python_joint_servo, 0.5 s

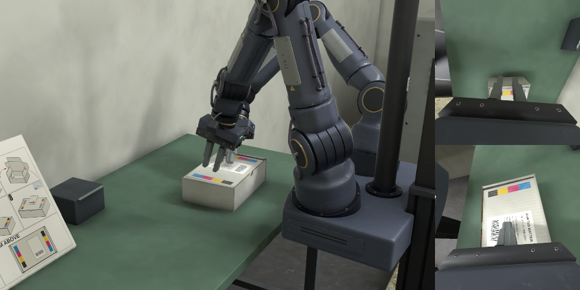R joints 5 51 12 96 14 47 80, 443 -25 876, -23 62 -75, 97 14 -18, 0. L joints -32 16 -20 132 -41 29 -36, 371 177 942, 25 3 -97, 95 15 26, 20. Torso joints 524. Base. Camera -388 1267 1483, 53 -78 -34, -82 -57 1
right.servo_j([0.084, 0.883, 0.204, 1.680, 0.252, 0.821, 1.399])
right.gripper.move(0.000)
left.servo_j([-0.550, 0.271, -0.356, 2.297, -0.718, 0.514, -0.629])
left.gripper.move(0.020)
torso.move(0.524)
base.move(0.000, 0.000, 0.000)

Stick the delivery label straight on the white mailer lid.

right.servo_j([0.110, 0.846, 0.213, 1.806, 0.267, 0.741, 1.361])
left.servo_j([-0.552, 0.274, -0.358, 2.297, -0.720, 0.513, -0.626])
